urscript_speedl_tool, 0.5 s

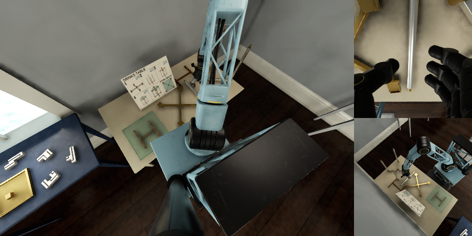R 180 821 695, 0 100 0, 82 0 57, 49, tips 0 -37 176, 30 35 178, 0 35 178, -30 35 178. Base. Camera 1615, 0 91 41, 100 0 0

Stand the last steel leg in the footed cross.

speedl(in_tool([-0.004, -0.005, 0.084, 0.00, 0.00, 0.00]), a=5)
rq_move(186)
set_thumb([0.000, 0.012, -0.001])
set_index([0.000, -0.012, 0.000])
set_middle([0.000, -0.012, 0.000])
set_ring([0.000, -0.010, 0.000])
set_base([0.000, 0.000, 0.000])
